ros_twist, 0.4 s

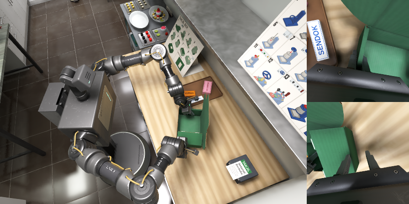R 576 -172 100, 29 26 -92, -10 -95 -30, 45. L 644 100 35, 46 -5 -88, -11 -99 0, 9. Base. Camera 488 -531 1183, -9 53 -84, 100 2 -9

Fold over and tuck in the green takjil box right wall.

right_twist: {linear: {x: 0.045, y: 0.108, z: -0.028}, angular: {x: -0.08, y: -0.20, z: -0.07}}
right_gripper: {position: 0.045}
left_twist: {linear: {x: 0.000, y: 0.000, z: 0.000}, angular: {x: 0.00, y: 0.00, z: 0.00}}
left_gripper: {position: 0.007}
cmd_vel: {linear: {x: 0.000, y: 0.000}, angular: {z: -0.002}}
